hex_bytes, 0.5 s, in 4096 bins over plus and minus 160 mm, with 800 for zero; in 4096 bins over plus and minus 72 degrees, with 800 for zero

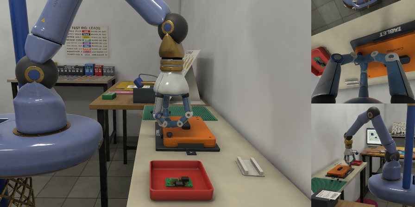R 40 193 576, -1 100 -3, 74 2 67, 0, tips 0 -4 131, 8 4 130, -4 5 131. Base. Camera 1047, 0 22 98, 100 -1 0

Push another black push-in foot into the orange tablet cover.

BECBD37877EB815AFFD6B80070E84F8C38718656FC893873800800800
